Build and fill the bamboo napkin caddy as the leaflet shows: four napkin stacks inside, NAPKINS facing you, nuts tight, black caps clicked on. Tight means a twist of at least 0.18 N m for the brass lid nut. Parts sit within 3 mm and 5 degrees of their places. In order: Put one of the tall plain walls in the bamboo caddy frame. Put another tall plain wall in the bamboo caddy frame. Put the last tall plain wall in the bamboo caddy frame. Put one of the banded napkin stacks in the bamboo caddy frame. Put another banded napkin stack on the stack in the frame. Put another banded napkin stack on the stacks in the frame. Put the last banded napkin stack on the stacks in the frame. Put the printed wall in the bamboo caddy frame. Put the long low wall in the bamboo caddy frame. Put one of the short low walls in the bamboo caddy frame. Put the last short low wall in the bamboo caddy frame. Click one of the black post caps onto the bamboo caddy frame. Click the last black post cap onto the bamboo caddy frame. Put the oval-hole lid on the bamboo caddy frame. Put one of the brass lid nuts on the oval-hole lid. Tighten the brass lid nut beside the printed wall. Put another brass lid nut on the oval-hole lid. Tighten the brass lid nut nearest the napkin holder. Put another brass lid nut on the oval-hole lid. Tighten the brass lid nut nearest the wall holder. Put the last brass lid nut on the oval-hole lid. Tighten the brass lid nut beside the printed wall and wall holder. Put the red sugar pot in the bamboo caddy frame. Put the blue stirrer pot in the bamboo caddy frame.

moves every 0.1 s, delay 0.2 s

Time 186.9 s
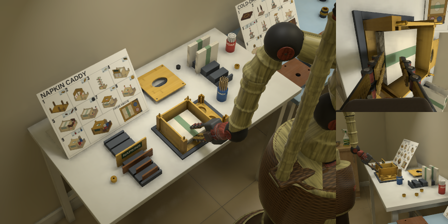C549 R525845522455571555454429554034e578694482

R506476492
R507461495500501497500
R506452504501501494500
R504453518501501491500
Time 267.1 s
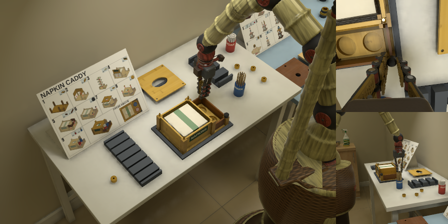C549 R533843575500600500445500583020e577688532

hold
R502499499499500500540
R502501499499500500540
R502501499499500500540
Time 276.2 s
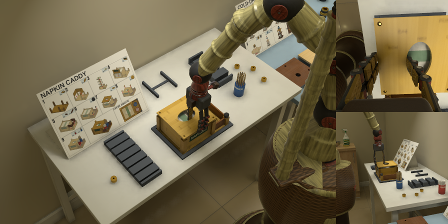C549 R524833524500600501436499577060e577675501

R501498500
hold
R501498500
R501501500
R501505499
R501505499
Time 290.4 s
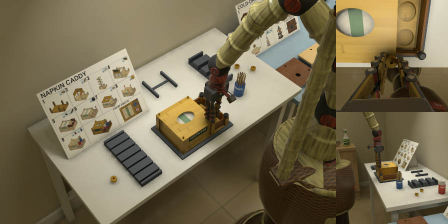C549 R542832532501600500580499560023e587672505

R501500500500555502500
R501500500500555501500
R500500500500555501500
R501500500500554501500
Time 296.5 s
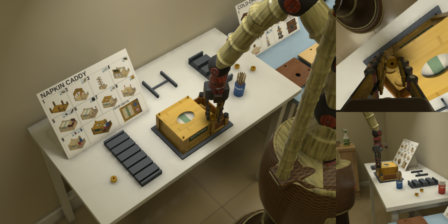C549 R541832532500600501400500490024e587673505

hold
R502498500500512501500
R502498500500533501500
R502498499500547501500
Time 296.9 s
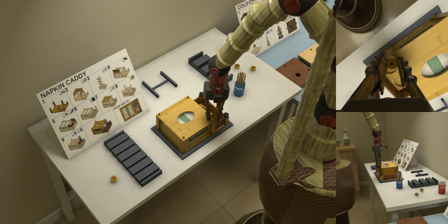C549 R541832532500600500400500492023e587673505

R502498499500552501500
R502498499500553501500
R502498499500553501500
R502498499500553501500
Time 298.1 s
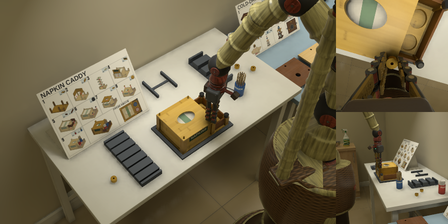C549 R542832532501600500559499581023e588673505

R501498498500553501500
R501498499500553501500
R501498499500553502500
R501498499500553502500
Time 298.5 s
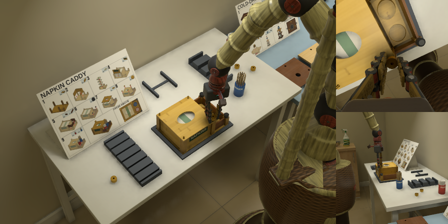C549 R542832532501600501599499515023e588673504

R501498499500552502500
R501498499500552501500
R501498499500553501500
R501498499500553502500
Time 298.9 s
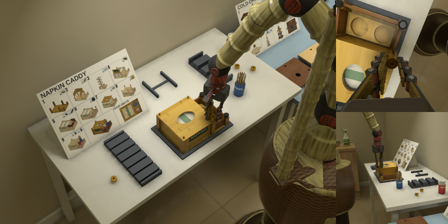C549 R542832532501600500581499441023e588673504

R500498499500553502500
R500498499500553501500
R500498500500552501500
R500498500500540501500
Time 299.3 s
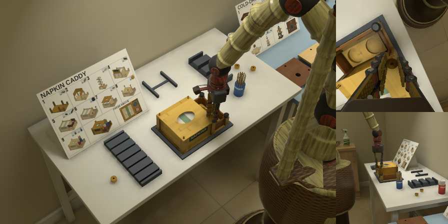C549 R542832532500600500514500401023e588673504

R500498500500520501500
hold
hold
R500498500500496500510
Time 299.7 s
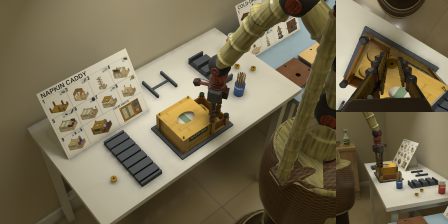C549 R542832532500600500468500405023e588673504

R500498500500489500509
R500498500500472501500
R501498500501456501500
R501498499501449500500
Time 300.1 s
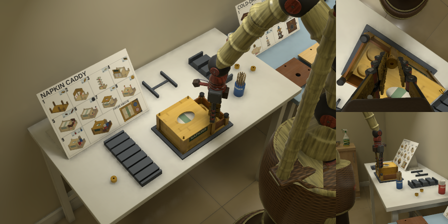C549 R542832532501600500479500402024e588673504

R502498499500448499500
R502498500500448499500
R502499500500448500500
R501499499500448500500
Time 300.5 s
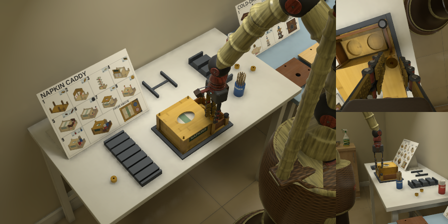C549 R542832532501600500552500414032e588673504

R501498499500448500500
R501498500500448500500
R502498500500448500500
R502498500501449499500
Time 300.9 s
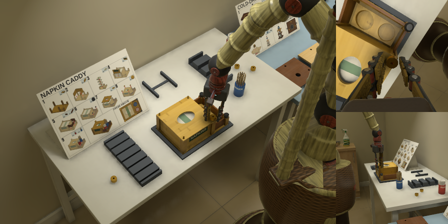C549 R541832532500600500597500476032e588673504

R502498499501449499500
R501499499500448500500
R501499499500448500500
R501498500500448500500
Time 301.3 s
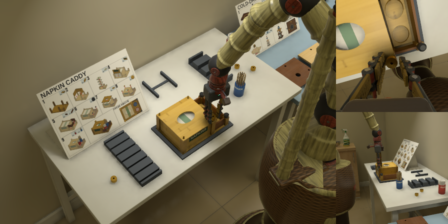C549 R542832532500600501586499551032e588673504

R501498500500448500500
R501498500501448499500
R502499499501448499500
R501499499500448500500
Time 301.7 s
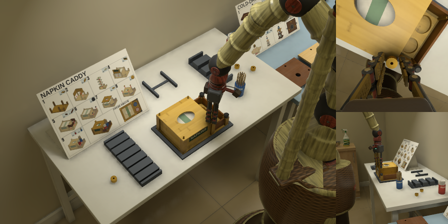C549 R542832532500600500526500597032e588673504

R502498500500449500500
R502498500500449500500
R501498499500448500500
R501499499501448500500
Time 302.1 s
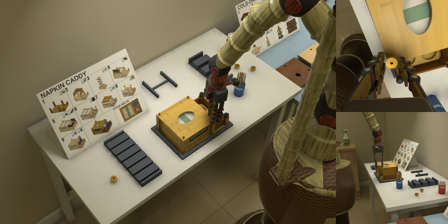C549 R542832532500600500451500587032e588673504

R501498499501448500500
R501498499500448499500
R501498500500452500500
R501499500500470500500
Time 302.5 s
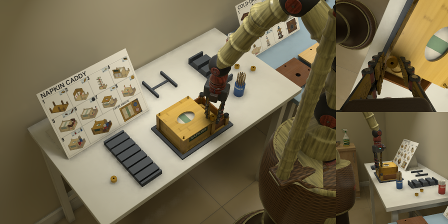C549 R542832532500600500404500527032e588673504

R502499500500489500500
hold
hold
R501498499501501500481
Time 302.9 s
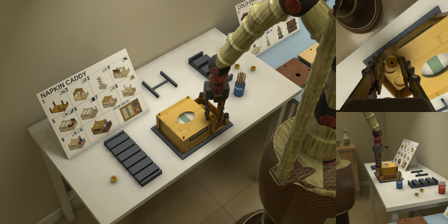C549 R542832532500600500400500490032e588673505

hold
R501498499500500500500
hold
hold
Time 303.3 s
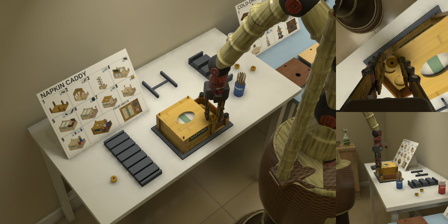C549 R541832532500600501400501491032e588673504

hold
hold
hold
R502498499500503501500
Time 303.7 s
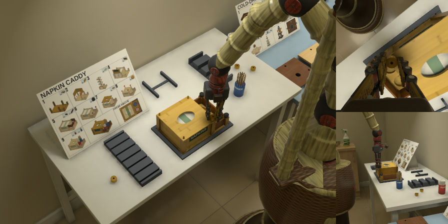C549 R541832532501600500400501491024e588673504

R502499499500522501500
R502499499500542501500
R502499499500551501500
R502499499500552501500
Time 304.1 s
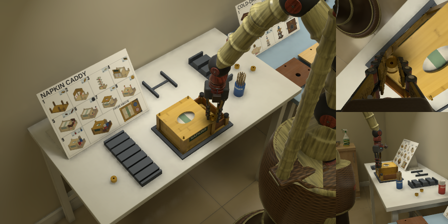C549 R541832532500600500401500513023e588673504

R502499499499552501500
R501499499499553501500
R501499499500553501500
R501498499500553501500
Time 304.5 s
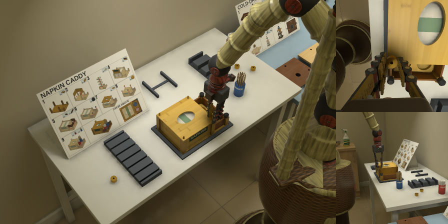C549 R542832532500600500439500579023e588673504

R501498499500553501500
R501499499500552501500
R501499499500552501500
R501499499500553501500
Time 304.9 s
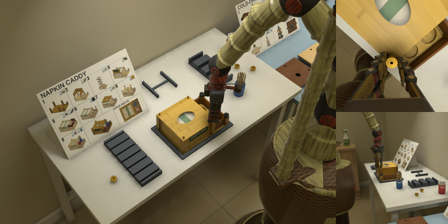C549 R542832532501600500513500599023e588673504

R501498500500553501500
R500498500500552501500
R500498500500553501500e496500503
R500498500500553501500
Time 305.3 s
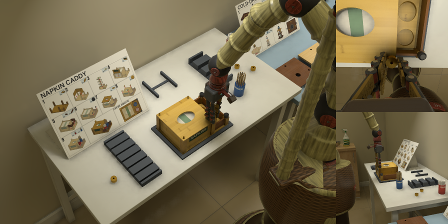C549 R542832532501600500580499560023e588673504

R500499500500552502500
R501499500500552502500
R501498500500553501500
R501498500500553501500
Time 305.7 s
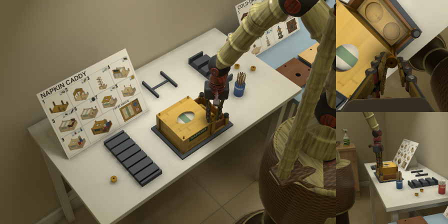C549 R542832532501600500599499487023e587673504

R501498500500553501500
R501498500500553501500
R501498500501553501500
R501498500501552501500
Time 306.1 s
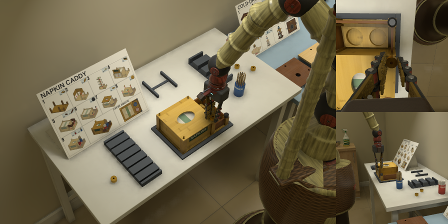C549 R542832532501600500560499420023e588673505

R501498500500552501500
R502498500500549501500
R502498500500531500500
R502498500500511500500
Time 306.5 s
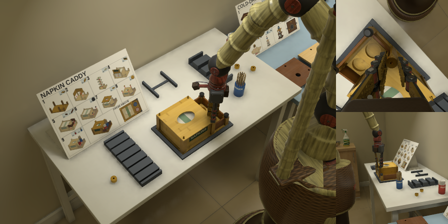C549 R541832532500600500486500401023e588673505

hold
hold
R501498499500496500510
R501498499500489500509
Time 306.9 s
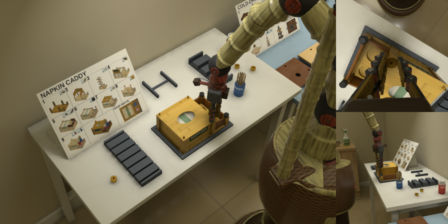C549 R541832532500600500468500405023e588673505

R501498499501473500500
R501498499501457500500
R501498500500450500500
R501498500500448499500
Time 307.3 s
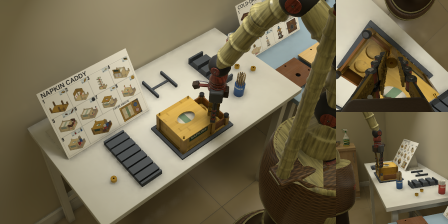C549 R542832532500600500497500400023e588673504

R502499500501448499500
R502499499501448500500
R502498499500448500500
R501498499500448500500
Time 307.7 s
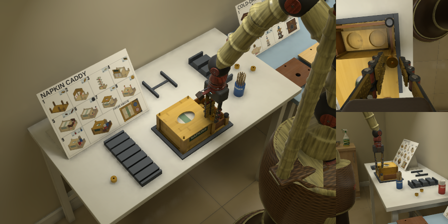C549 R542832532500600501568500426032e588673504

R501498500500449499500
R502499500500449499500
R501498500500448500500
R502498499500448500500
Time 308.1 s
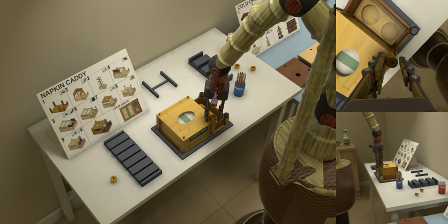C549 R542832532500600500600500495032e588673504

R502498499501448500500
R501499500501448500500
R501499500500448499500
R501498500500448499500
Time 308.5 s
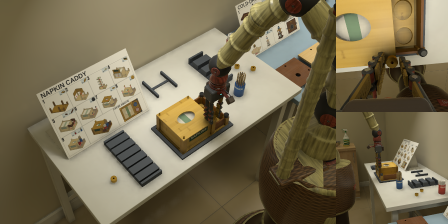C549 R542832532500600501575500567032e588673504

R501498500500448500500
R501498499500448500500
R501498499501449500500
R501498499501449500500
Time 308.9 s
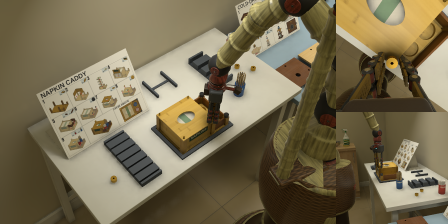C549 R542832532500600500506500600032e588673505

R502499499500448500500
R501499500500448499500
R501498500501448500500
R501498500501448500500
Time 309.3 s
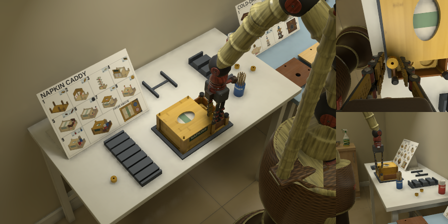C549 R542832532500600500435500576032e588673504

R502498499500448500500
R501498499500452499500
R501498500500470500500
R501499500500489500500
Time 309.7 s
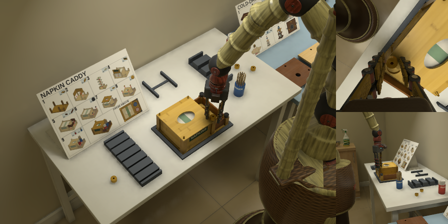C549 R542832532500600500400500508032e588673505

hold
hold
R501498499500501500481
hold
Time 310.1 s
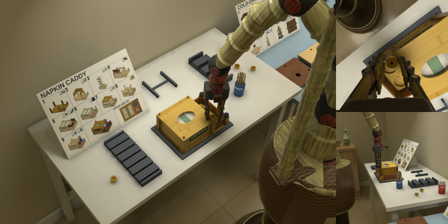C549 R542832532500600500400500490032e588673505

hold
hold
hold
hold
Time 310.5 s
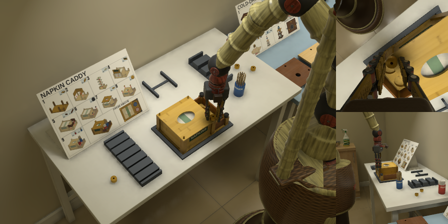C549 R541832532501600500400501491026e587673505

hold
hold
R502498500500503501500
R502498500500521501500
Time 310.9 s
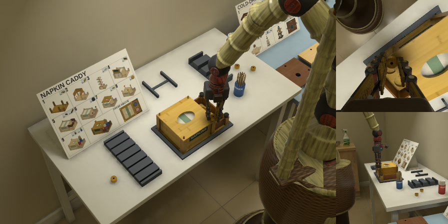C549 R541832532501600500400501491023e587673505

R502498500500541501500
R501498499500551501500
R501498499500552501500
R502498499500552501500
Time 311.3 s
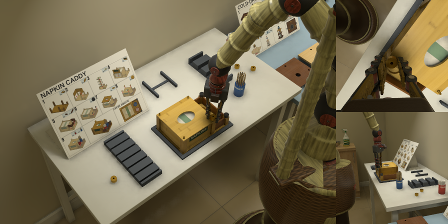C549 R542832532500600500405500531023e588673505

R502498499500552501500
R502498499500552501500
R501498499500552501500
R501498499500552501500
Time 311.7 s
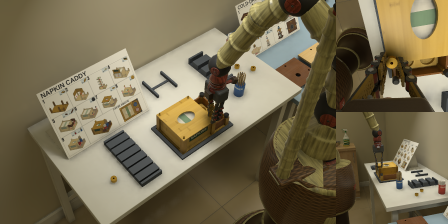C549 R542832532500600500455500589023e588673504

R501499499500552501500
R501498499500552501500
R501498499500552501500
R501498499500552501500
